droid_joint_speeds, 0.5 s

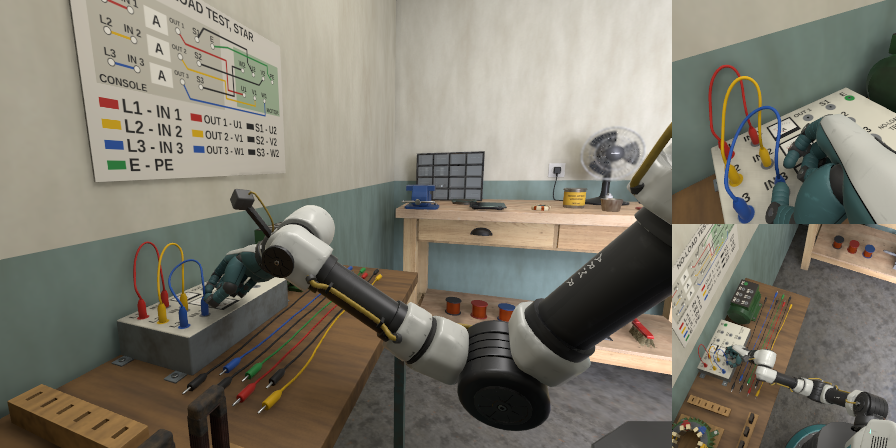R joints 30 19 101 7 -67 71, 645 -337 88, 59 41 -70, 60 -80 4, 7, tips 18 31 107, 18 63 108, 7 43 70, -10 41 62, -21 39 58. Torso joints 245. Base. Camera 291 123 306, 25 -95 -17, -97 -25 -2

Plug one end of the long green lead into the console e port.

[-0.09, 0.27, 0.21, 0.38, -0.08, -0.15, 0.92, 0.000, 0.005, -0.002, 0.001, -0.005, 0.000, 0.000, 0.000, 0.007, 0.000, -0.001, 0.007, 0.000, 0.001, 0.002, 0.001, 0.000, 0.000, 0.000]
